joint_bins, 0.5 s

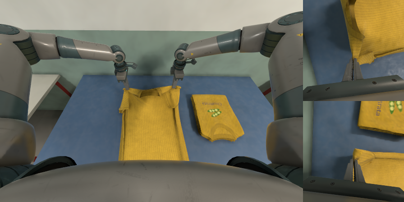R joints 100 28 -122 94 -82 63 -28, 637 -164 156, 0 0 -100, -100 -1 0, 5. L joints 96 32 -116 97 93 -67 -26, 623 177 153, -1 -1 -100, -100 -1 1, 4. Torso joints 803. Base. Head 0 56. Camera 132 1 715, 55 0 -83, 0 -100 0

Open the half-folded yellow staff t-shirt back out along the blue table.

128 128 128 127 128 128 127 0 128 128 128 127 128 128 127 0 128 141 128 128 128 128
